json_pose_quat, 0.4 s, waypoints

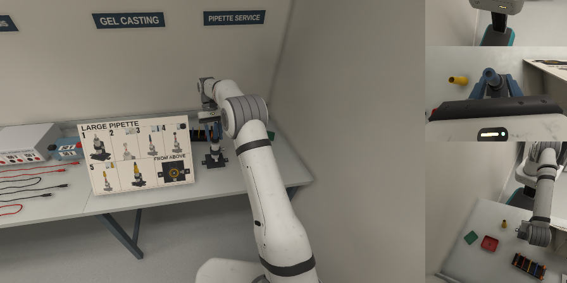R 589 212 158, -53 -21 -83, -36 93 0, 45. Camera 7 159 670, 73 8 -67, 11 -99 0
{"arm": {"position": [0.589, 0.212, 0.158], "rotation": [0.290, 0.176, -0.939, 0.056], "gripper": 0.045}}

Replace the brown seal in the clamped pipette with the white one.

{"arm": {"rotation": [0.293, 0.139, -0.945, 0.044], "gripper": 0.006}}
